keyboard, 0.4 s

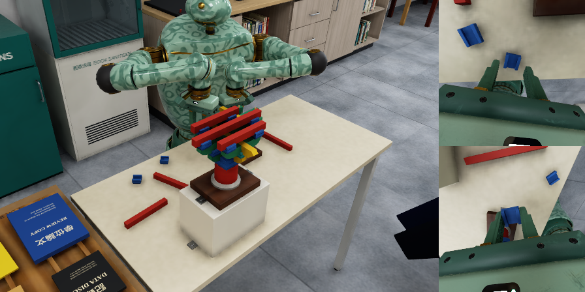R -44 665 1045, -1 100 1, -90 -1 43, 28. L 80 797 1317, 0 100 0, -89 0 -45, 45. Base. Camera 1642, 2 57 82, 100 -3 0

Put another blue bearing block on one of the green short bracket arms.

R> d66 r41 s27 e11 x28
